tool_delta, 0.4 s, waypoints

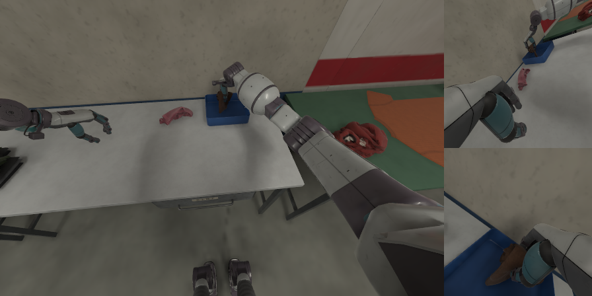R 15 585 820, -1 100 6, -17 -6 98, 22, tips 22 36 154, 30 79 155, 6 79 154. L -537 501 430, 5 100 8, -50 10 -86, 34, tips 22 -31 153, 30 -85 154, 6 -86 154. Base. Head -6 54. Camera 1486, 0 81 58, 100 0 0

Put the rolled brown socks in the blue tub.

R500508505493500500497t500502499i500499500m500499499 L500500500500500500499t500500500m500500500 B500500500 E501500
